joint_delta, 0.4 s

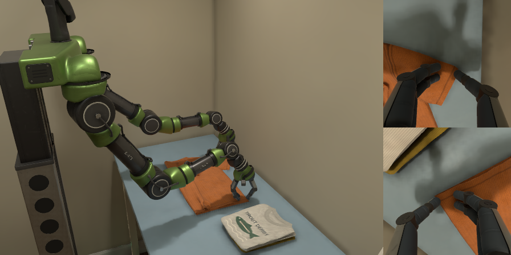R joints -12 24 77 -25 -69 -140, 666 -143 826, 0 0 -100, -90 43 0, 24, tips 0 -21 146, 12 20 147, -12 20 146. L joints 2 41 48 14 -51 157, 769 226 827, 0 0 -100, 96 -27 0, 25, tips 0 21 145, 12 -20 147, -12 -21 146. Torso joints 609. Base. Camera 37 -1225 1693, 32 86 -39, 93 -36 -3

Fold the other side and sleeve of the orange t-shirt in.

R500499495500506501499t500500500i500500500m500500500 L500507478503515495501t500500500i500500500m500499500 B500500500
